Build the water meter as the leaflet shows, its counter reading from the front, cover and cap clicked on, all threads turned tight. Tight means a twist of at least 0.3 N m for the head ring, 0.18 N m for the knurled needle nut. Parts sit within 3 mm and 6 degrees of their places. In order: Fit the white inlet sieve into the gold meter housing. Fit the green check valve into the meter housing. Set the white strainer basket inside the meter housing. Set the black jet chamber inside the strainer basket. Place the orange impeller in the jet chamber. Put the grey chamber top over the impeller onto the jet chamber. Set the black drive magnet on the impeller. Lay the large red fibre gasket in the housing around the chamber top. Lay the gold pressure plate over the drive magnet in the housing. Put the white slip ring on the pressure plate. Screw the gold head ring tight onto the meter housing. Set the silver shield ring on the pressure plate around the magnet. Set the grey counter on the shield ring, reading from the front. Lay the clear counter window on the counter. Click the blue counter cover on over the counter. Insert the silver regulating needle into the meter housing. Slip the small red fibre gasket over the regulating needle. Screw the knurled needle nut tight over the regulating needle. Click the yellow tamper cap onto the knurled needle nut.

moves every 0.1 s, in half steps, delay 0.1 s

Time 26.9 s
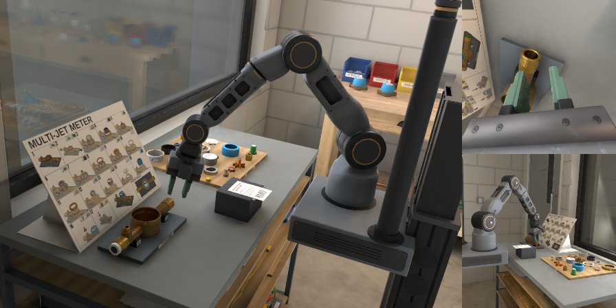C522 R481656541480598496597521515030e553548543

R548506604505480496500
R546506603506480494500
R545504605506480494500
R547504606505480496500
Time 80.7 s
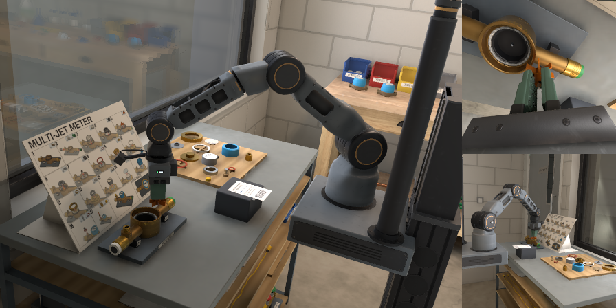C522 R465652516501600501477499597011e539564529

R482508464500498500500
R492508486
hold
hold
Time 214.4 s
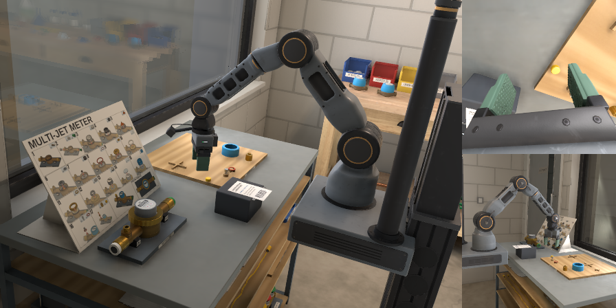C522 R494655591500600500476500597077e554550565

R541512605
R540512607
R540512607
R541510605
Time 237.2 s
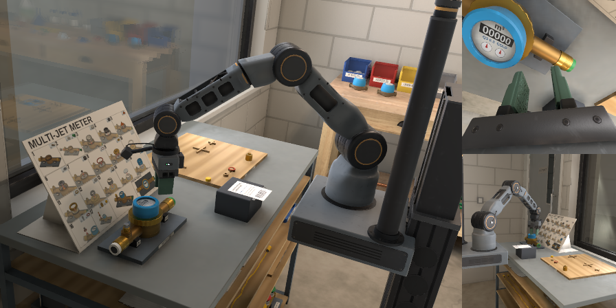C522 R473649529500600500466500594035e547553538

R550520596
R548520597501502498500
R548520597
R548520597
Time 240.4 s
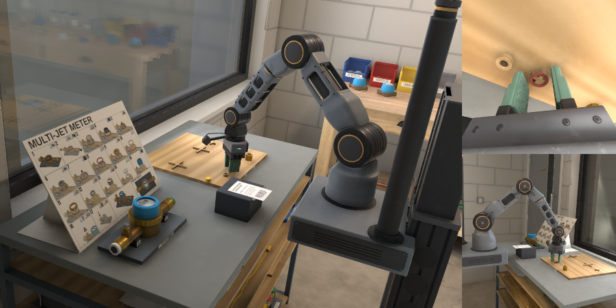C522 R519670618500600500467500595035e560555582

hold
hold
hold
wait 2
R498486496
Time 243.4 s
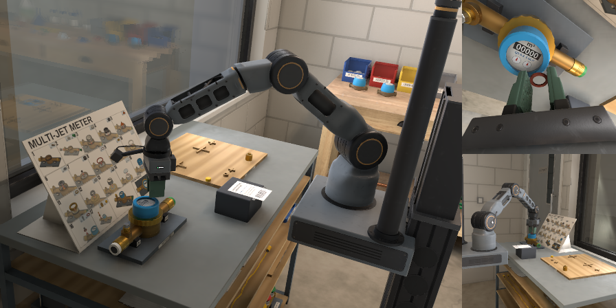C522 R464645510500600501466499594025e540564527

R452486407498498499500
R460514421
R469544438
R482552467
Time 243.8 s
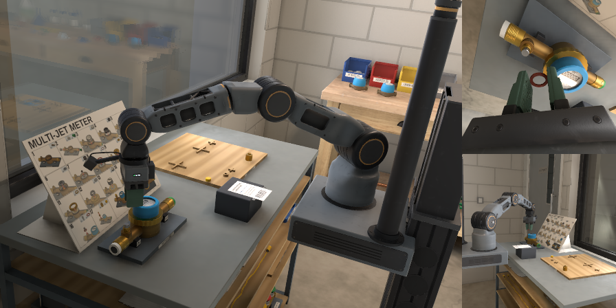C522 R455646492501600501465500594025e533583518

R493542489
R497520501
R499506502
hold
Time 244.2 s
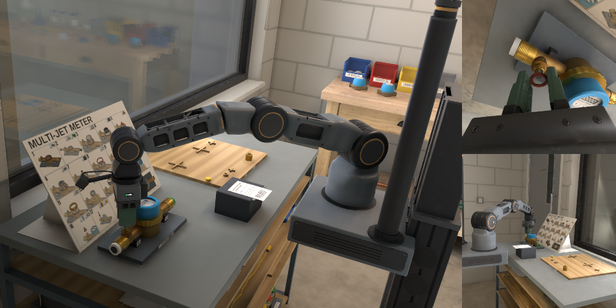C522 R454653489501600500465500594025e532588517

hold
R500500500
R500504500501500503500
R500508500498500503500
R500510500
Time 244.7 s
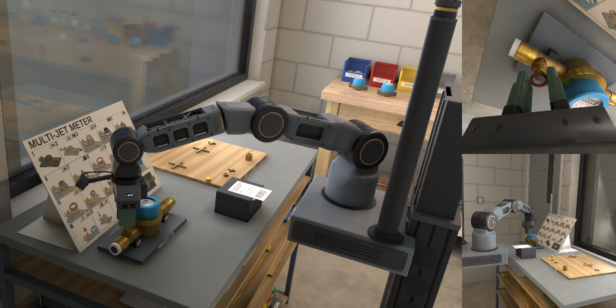C522 R454654489499600500465500594025e532587517

R499512502499500502500
R500514500
R500512500
R500510500
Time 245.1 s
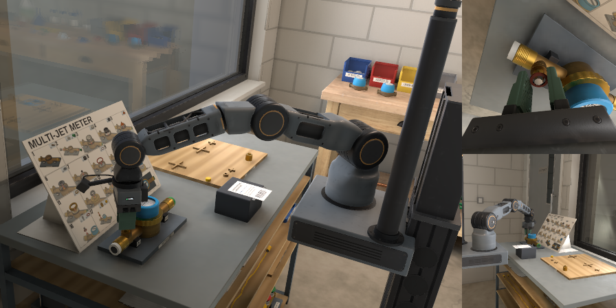C522 R454657489498600499465500594025e532587517

R500510500
R500512500
R500512500
R500512500
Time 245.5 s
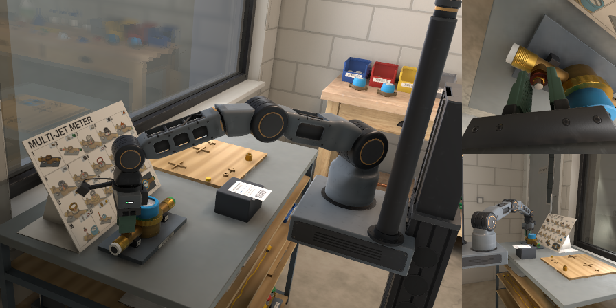C522 R453659489498600499465500594025e532588517

hold
R500504500
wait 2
R500502500500500500510
R500502500500500500506
hold
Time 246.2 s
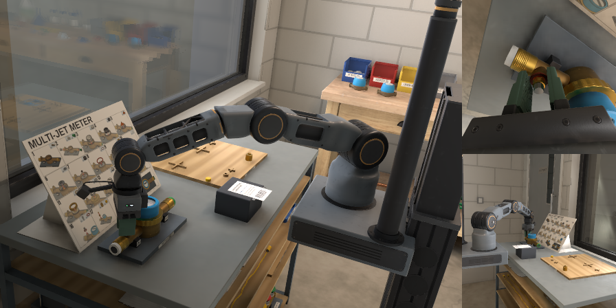C522 R454660489498600499465500594025e532589517

hold
hold
hold
R500494500
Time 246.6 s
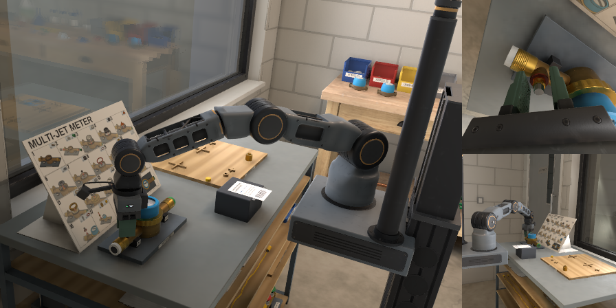C522 R454661489498600499465500594031e532589517

R500482500
R501462503
R503434506
R510418519500500500504
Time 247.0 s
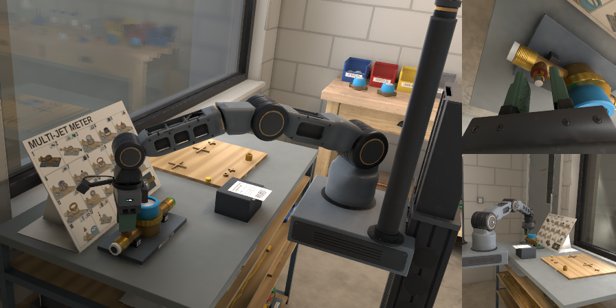C522 R454650489498600499465500594031e533584518

R525438549
R540472579
R549496595
R550506596501500498500
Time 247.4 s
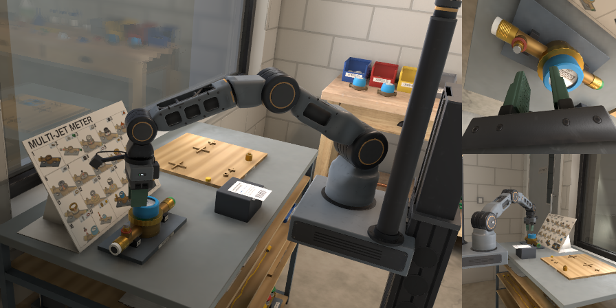C522 R461645503498600499465500594035e539566525

R550512596
R549514598
R549514598
R550512596
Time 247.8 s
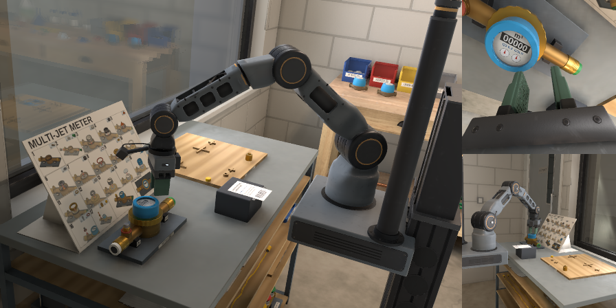C522 R473647527499600499465500594035e546555535

R550512596
R549512598501498498500
R548512597
R549512595
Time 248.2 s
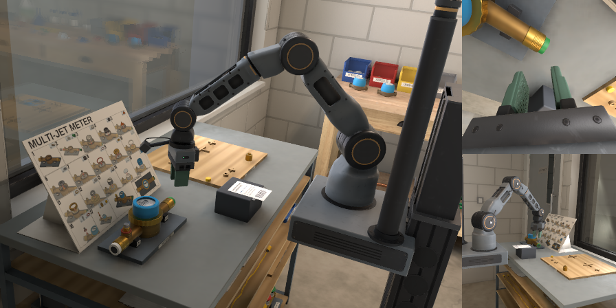C522 R484650547499600499464500593035e551549544

R549512595
R548512597
R548512597
R549512598
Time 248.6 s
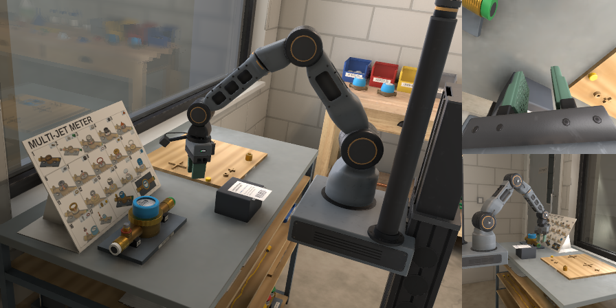C522 R494653568499600499464500593035e556546553

R550512596
R549512595
R549512595
R548512597
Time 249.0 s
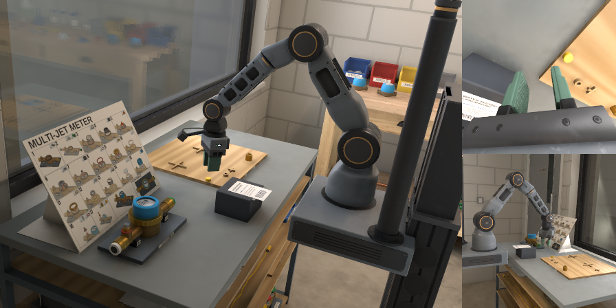C522 R504655586499600499464500593035e560545562

R548512597501498498500
R548512597
R549512595
R549512595
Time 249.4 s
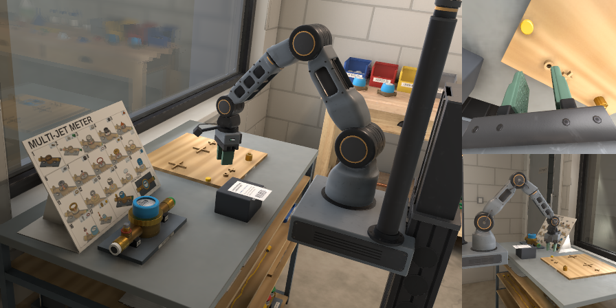C522 R516658609500600499463501593035e563546572

R548512597
R549512598
R549512598503500499500
R548512597
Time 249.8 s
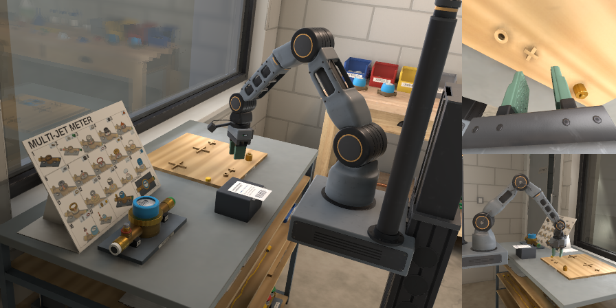C522 R525660627500600499463500593035e566550583

R545512593
R542510587
R532508565
R521504540
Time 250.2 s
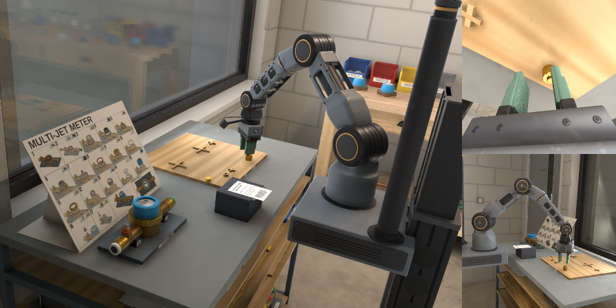C522 R534663646500600500463500593035e570556592

R509502517
hold
hold
hold
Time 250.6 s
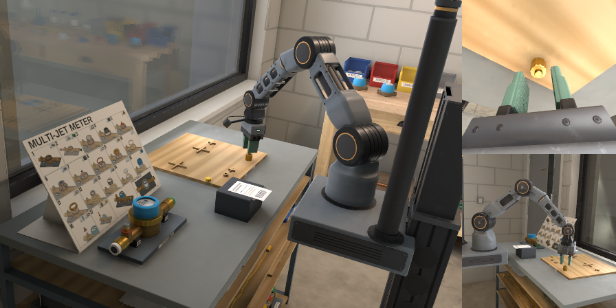C522 R535663647500600500463500593035e570556593

hold
R500514500
R500526500
R500532500
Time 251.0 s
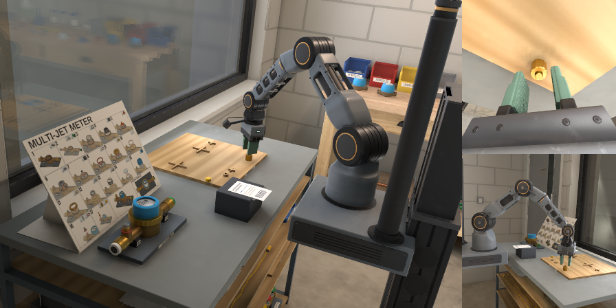C522 R535665647500600500463500593035e570558594

R500530500
R500520500
hold
hold
